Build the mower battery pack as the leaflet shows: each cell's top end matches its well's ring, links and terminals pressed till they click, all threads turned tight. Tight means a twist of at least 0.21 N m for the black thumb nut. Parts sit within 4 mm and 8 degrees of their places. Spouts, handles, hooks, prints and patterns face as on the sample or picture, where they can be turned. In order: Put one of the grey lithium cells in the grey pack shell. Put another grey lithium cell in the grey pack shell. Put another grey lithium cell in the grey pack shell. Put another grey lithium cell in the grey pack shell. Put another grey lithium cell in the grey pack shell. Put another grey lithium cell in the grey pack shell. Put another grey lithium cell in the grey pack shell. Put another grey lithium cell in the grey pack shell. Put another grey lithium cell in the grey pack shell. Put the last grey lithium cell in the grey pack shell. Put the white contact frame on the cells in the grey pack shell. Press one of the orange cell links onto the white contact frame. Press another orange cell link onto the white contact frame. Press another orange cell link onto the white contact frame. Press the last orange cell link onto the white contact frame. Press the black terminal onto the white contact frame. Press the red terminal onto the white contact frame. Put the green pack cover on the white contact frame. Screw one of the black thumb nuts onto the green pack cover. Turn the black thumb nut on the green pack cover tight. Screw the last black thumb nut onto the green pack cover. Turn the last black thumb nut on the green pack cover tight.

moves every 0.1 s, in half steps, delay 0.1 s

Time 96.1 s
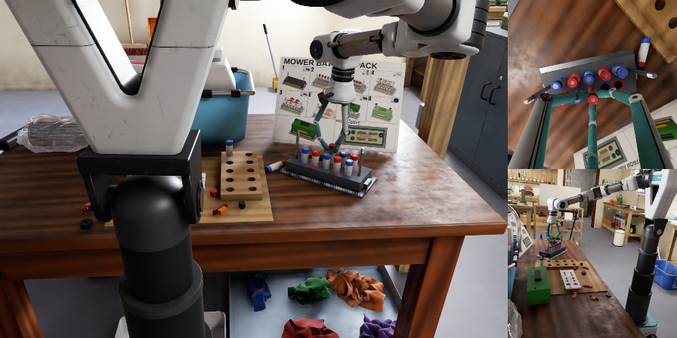C528 R558623517498600503475497597015t500487699i513507699m489507699e582525429

R498510496
R497510498
R497512498
R497510498
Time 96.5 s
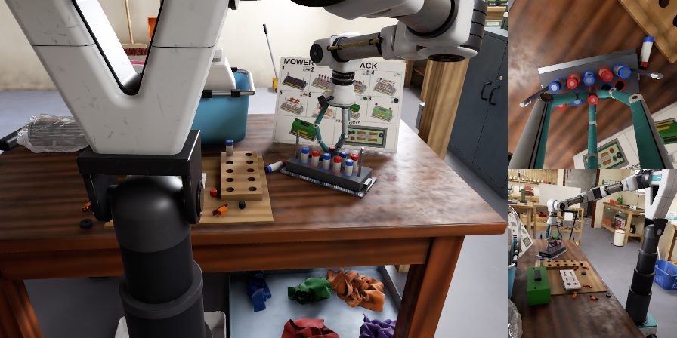C528 R558625517498600503475497597015t500487699i513507699m489507699e581526429

hold
hold
hold
Rt500512496i479489491m520491491
Rt500504499i493496498m507497498
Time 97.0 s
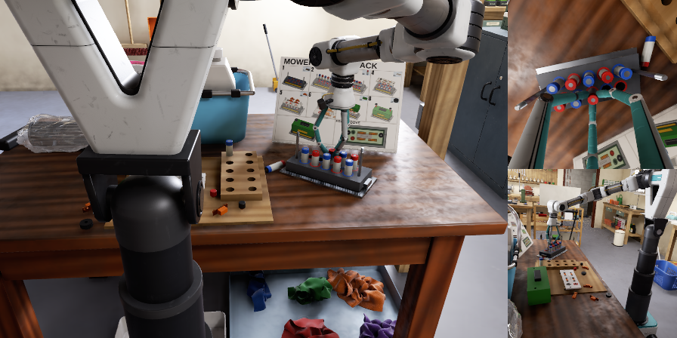C528 R558627517498600503475497597015t500487699i513507699m489507699e581527429

Rt500499500i501500500m499500500
Rt500499500i501501500m499501500
Rt500498500i501501500m499501500
Rt500498500i501501500m499501500
Rt500494500i504502500m495503500
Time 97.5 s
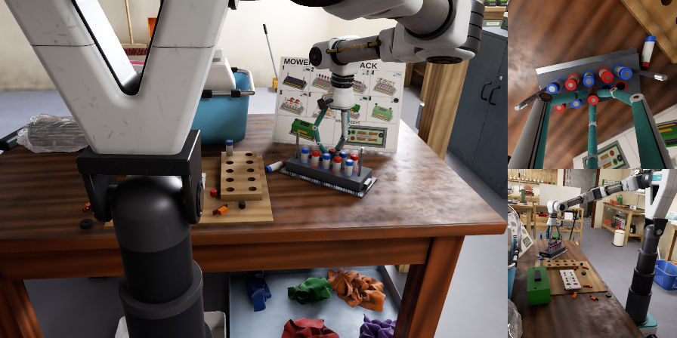C528 R558627517498600503475497597019t500485699i515509700m486509699e581527429

Rt500493500i505503500m494503500
hold
Rt500497501m497501500
R498494499i501500500
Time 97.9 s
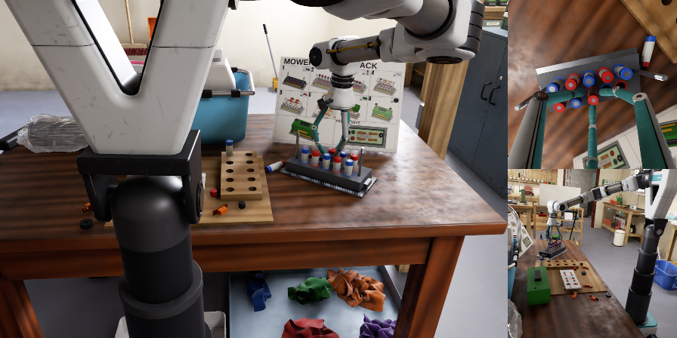C528 R558627517498600503475497597032t500478699i519512700m481512699e581527429

R499480497
R499462497
R499438497
R494420499e516462500
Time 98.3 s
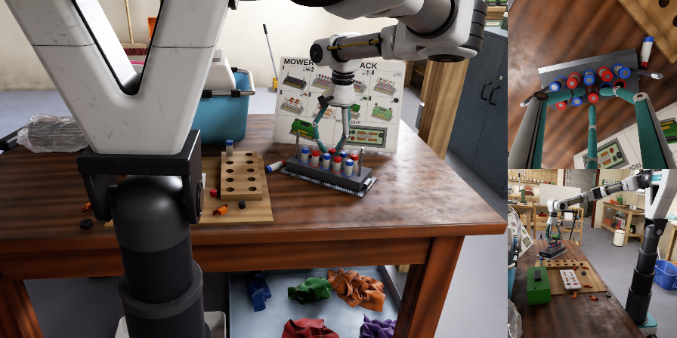C528 R558625517498600503475497597034t500476700i520512700m480512699e581526429

R473404503502500501500e514460504
R444398509504502500500
R403426515506504501500
R372462520507506500500
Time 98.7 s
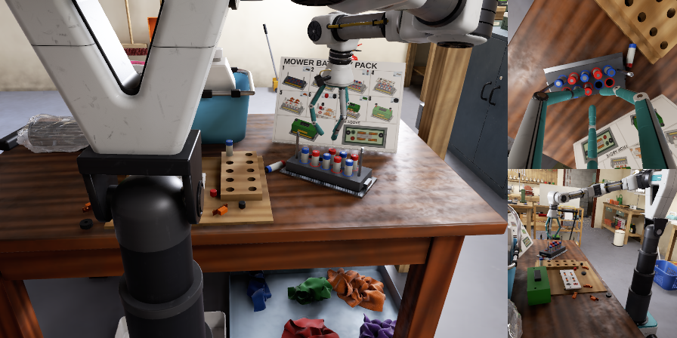C528 R553610518498600505476495597034t500476700i520512700m479512699e584520429

R350492526509506501500
R342508528509506501500e437524549
R340512527511506502500e432524548
R341512525511506502500
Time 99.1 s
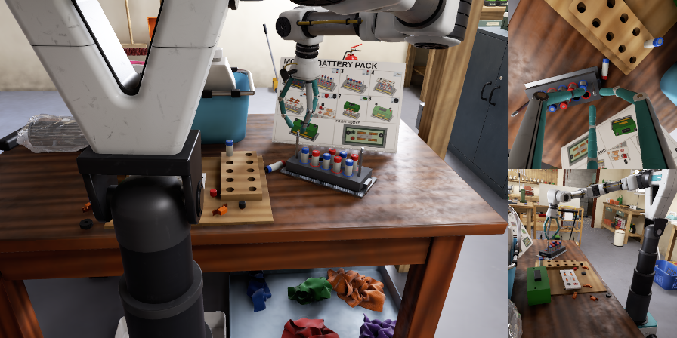C528 R530608523498600509479491597034t500476700i520512700m479512699e577522435

R341512525511506502500
R341514525511506502500
R340514527512506503500
R344518524512506503500e400528543
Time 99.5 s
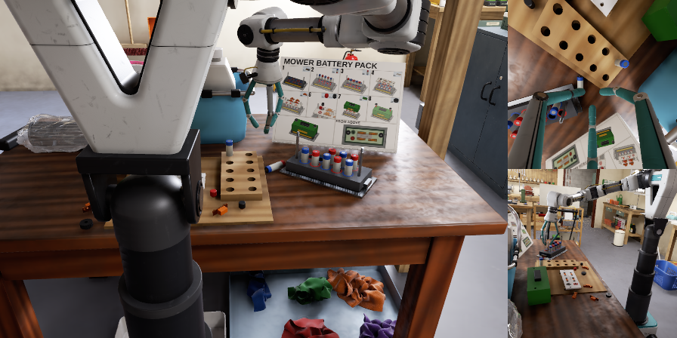C528 R505610528498599515483485597034t500476700i520512700m479512699e564526443

R365534520510506503500e406530533
R396552515508504502500e420530522
R435560508
R468554502
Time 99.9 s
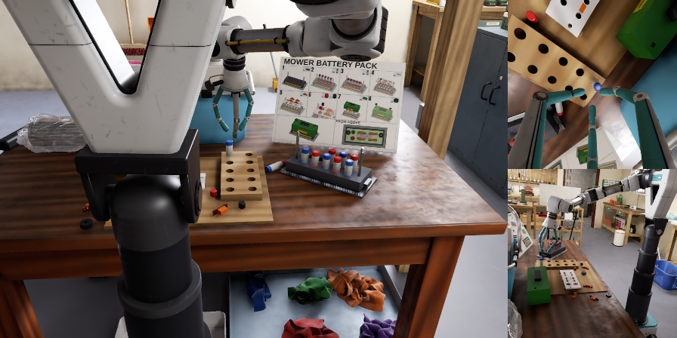C528 R486615532497598519486481597034t500476700i520512700m479512699e548531449

R488534500
hold
hold
hold
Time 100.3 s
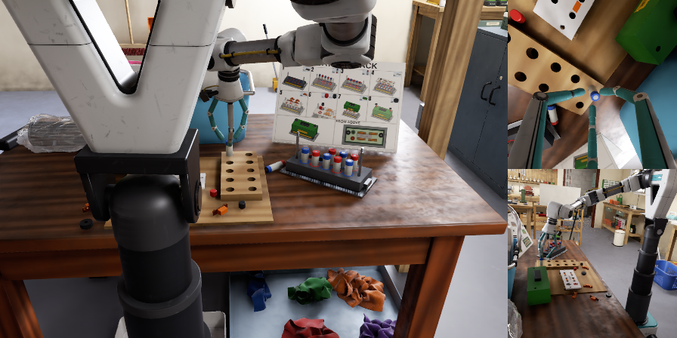C528 R482623532496598520486479597034t500476700i520512700m479512699e544534450

R499498497
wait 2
R500510500
R500522500
R499530502
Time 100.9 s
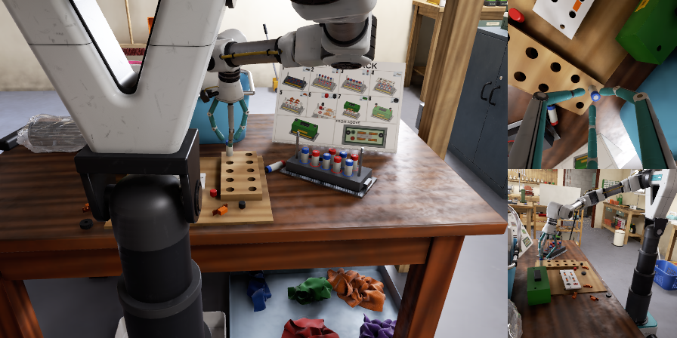C528 R482623533496598521486479597034t500476700i520512700m479512699e544534449

R499530502501500498500
R498522499
hold
hold
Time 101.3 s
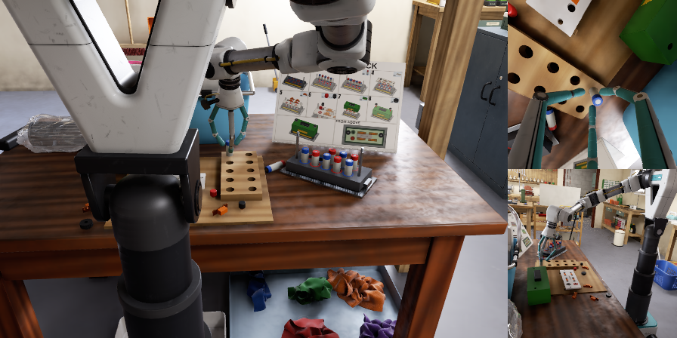C528 R482628533497598521486479597034t500476700i520512700m479512699e542537449

R498498499
hold
hold
Rt500504500i493496500m507496500
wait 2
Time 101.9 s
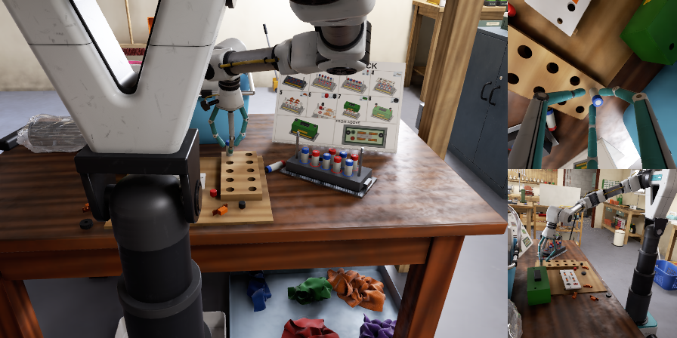C528 R482629533497598521486479597028t500479700i517510700m483510699e542537449

Ri497498500m504498500
Ri495498499m505497500
Ri493498498m507497499
Ri491498497m508497498
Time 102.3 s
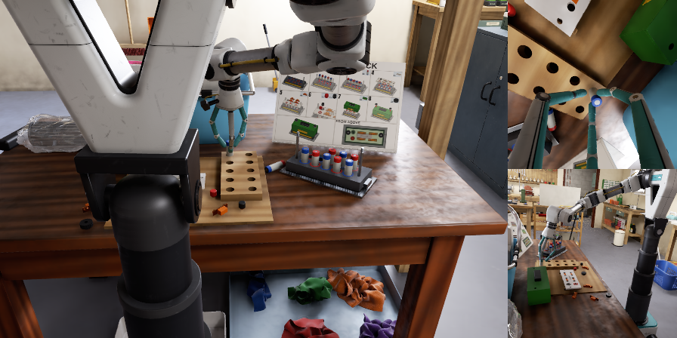C528 R482629533497598521486479597023t500480700i515508700m485508700e542537449

Ri489498497m510497497
Ri488498496m511498496
hold
hold
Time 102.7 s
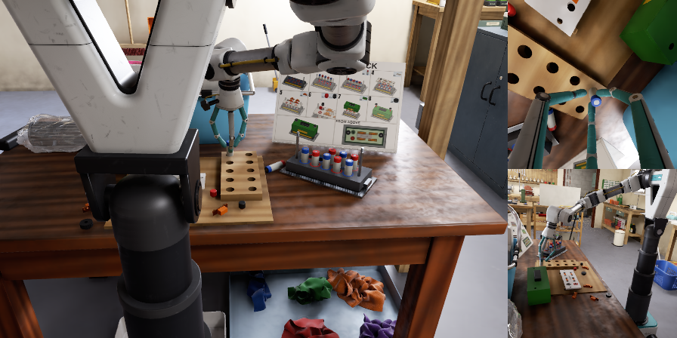C528 R482629533497598521486479597022t500480700i514507700m485507700e542537449

R498480499
R498462499
R498440499
R498426496
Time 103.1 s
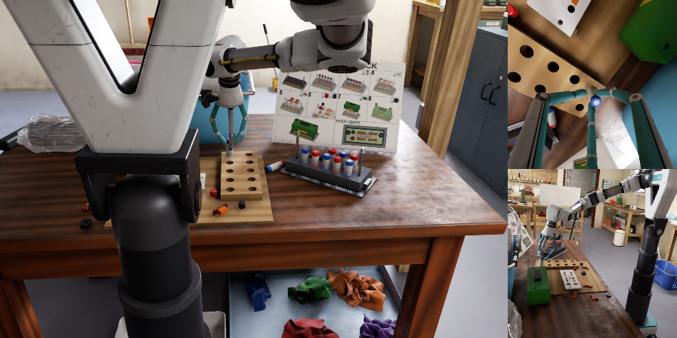C528 R482626533497598521486479597022t500480700i514507699m485507700e542536449

R499404497e522456513
R501382498e529444515
R518374497498490499500
R542382492498476499500
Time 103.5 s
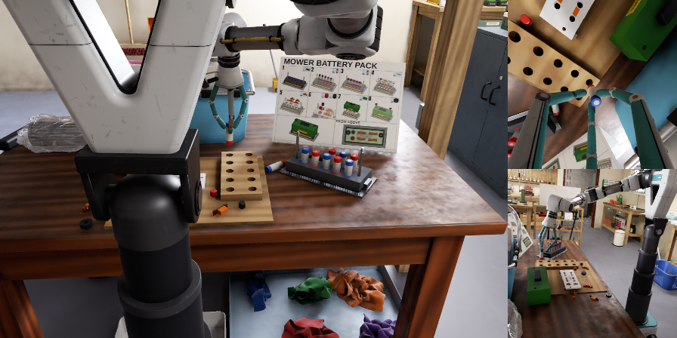C528 R482610533497598521486479597022t500480700i514507699m485507700e546530451

R575414486498454499500
R600446484500436500500
R618472481499422502500
R627484482499418502500
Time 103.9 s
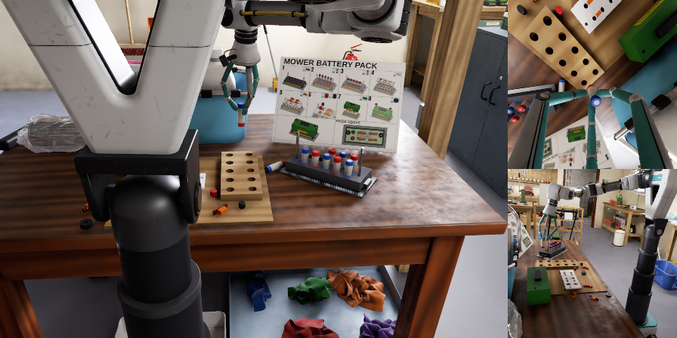C528 R494597531492598519462479590022t500480700i514507699m485507700e558522449

R628488483500416500500e583468454
R628488483500416500500
R628488483500416500500
R628490483500416500500
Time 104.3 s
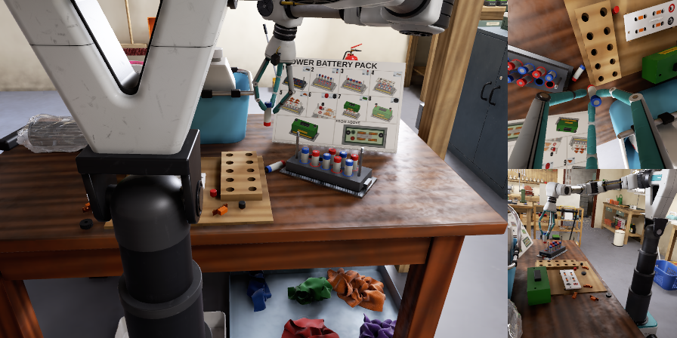C528 R515596528484598514426479563022t500480700i514507699m485507700e572517441

R627490482500414500500
R627490482500414500500
R623492484500414500500
R616502485501418498500e509484496
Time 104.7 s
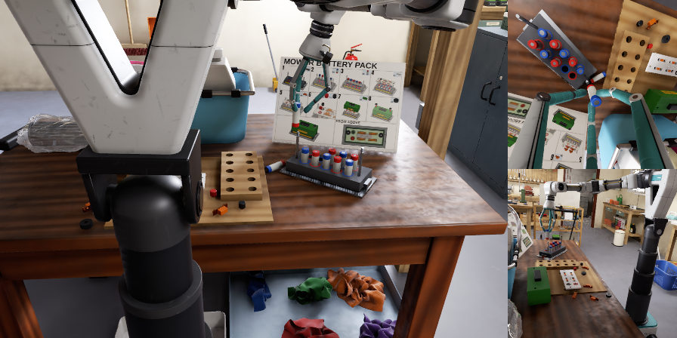C528 R535595525479598505405479523022t500480700i514507699m485507700e580514435

R599534486501430498500e497502501
R579568488501448498500e487520506
R547600491500468500500e475540511
R524614495
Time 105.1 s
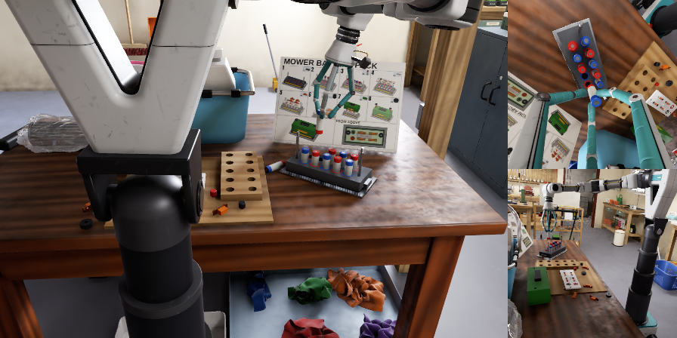C528 R551601523479598497403479487022t500480700i514507699m485507700e581514434

R506600497
R500576496
R499542495
R498518496
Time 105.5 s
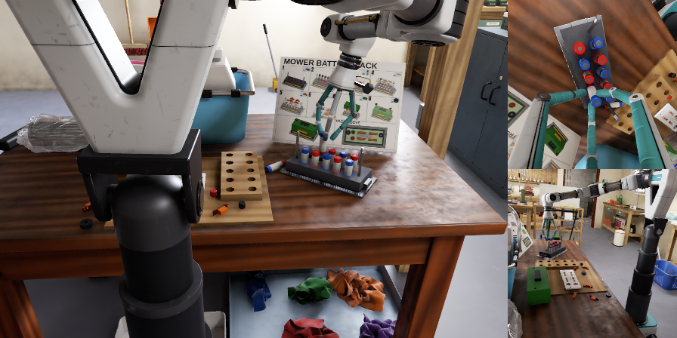C528 R553617523479598496404478483022t500480700i514507699m485507700e576521436

hold
hold
hold
hold
hold
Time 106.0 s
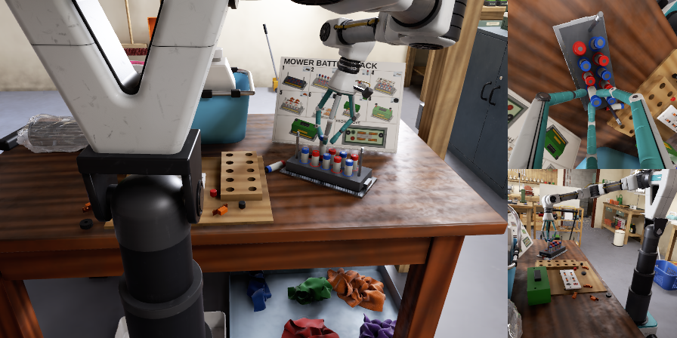C528 R553619523479598496404479483022t500480700i514507699m485507700e576522436

R495498497504500498500
R491500495
R491500495504500498500
R493498496
R495498497503500499500
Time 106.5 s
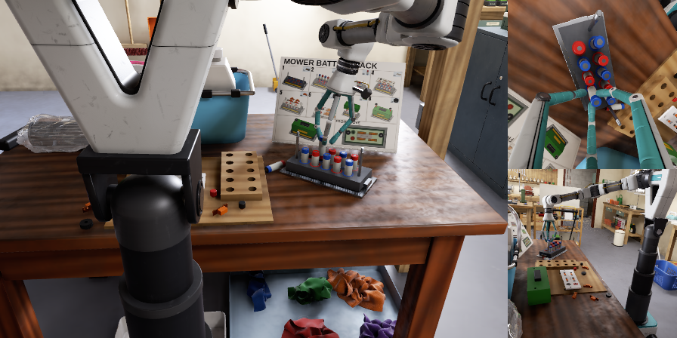C528 R553619522480598498404480482022t500480700i514507699m485507700e577522435

hold
hold
hold
hold
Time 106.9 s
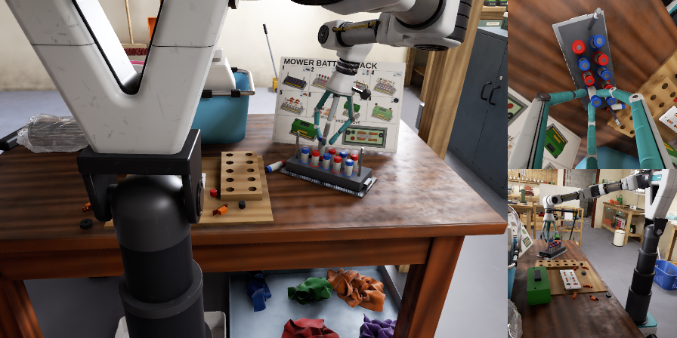C528 R552619523480598499404481482022t500480700i514507699m485507700e577522435

R499500497
R499504497
R498510496
R497512498
R497512498
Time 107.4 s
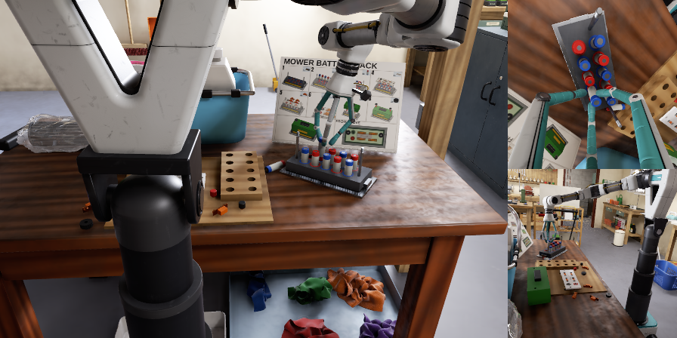C528 R552620522480598499404480482022t500480700i514507699m485507700e577523435

R498510499
R499510497
R498510496
R498510496
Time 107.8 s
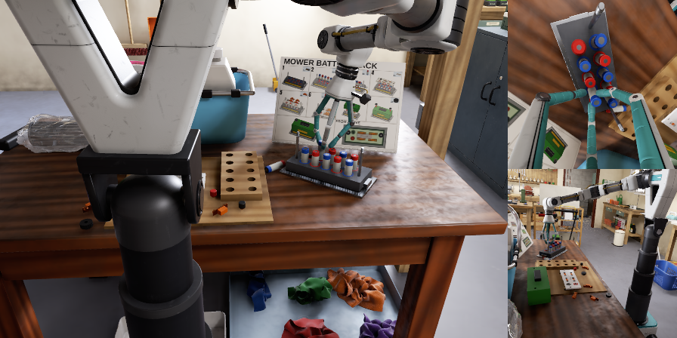C528 R552623523480598499404480482022t500480700i514507699m485507700e576524435

R497510498
R498512499
R499512497
R499512497
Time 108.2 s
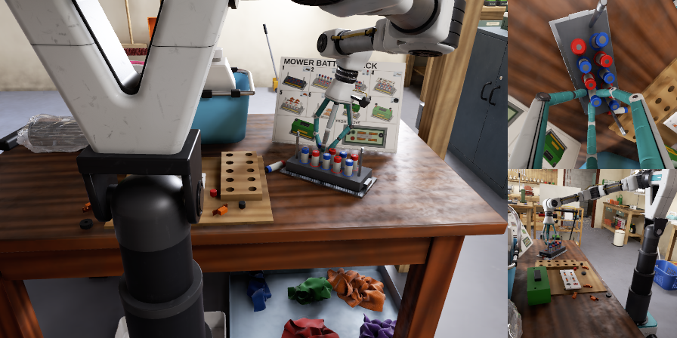C528 R552625523480598499404480482022t500480700i514507699m485507700e575525435

R498510496
hold
R497502498
hold
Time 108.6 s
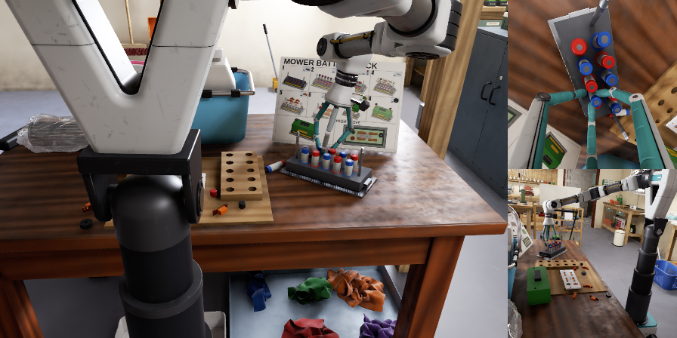C528 R552628522480598499404480482022t500480700i514507699m485507700e574526436

hold
hold
Rt500490500i509505500m491505500
hold
Rt500490500i509505500m491505500
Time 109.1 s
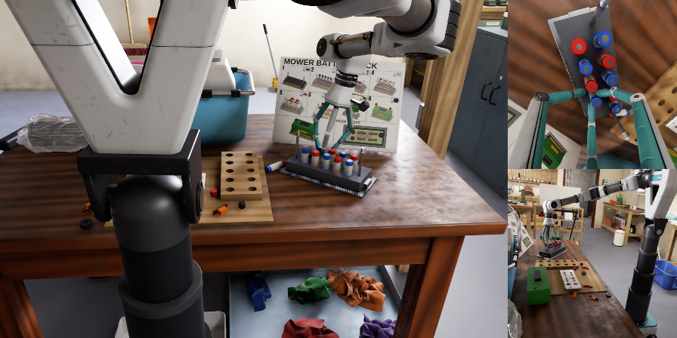C528 R552628523480598499404480482030t500474700i517509699m482509699e574526436

Rt500490500m497502500
Ri499500500m501501500
Rm502500500
Rm502500500
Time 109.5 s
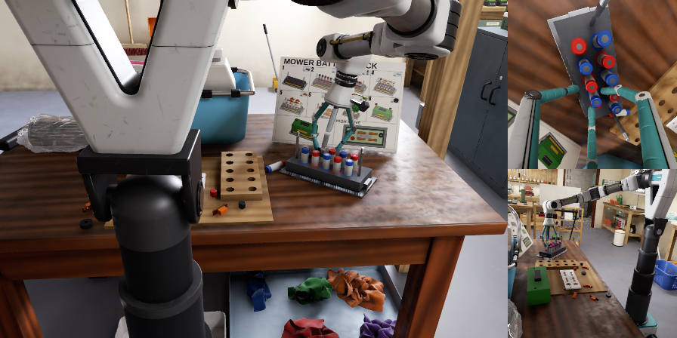C528 R552628523480598499404480482046t500463700i523512699m477512699e574526436

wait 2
R499480497
R499462497
R499438497
R493420496500498500500e521464496
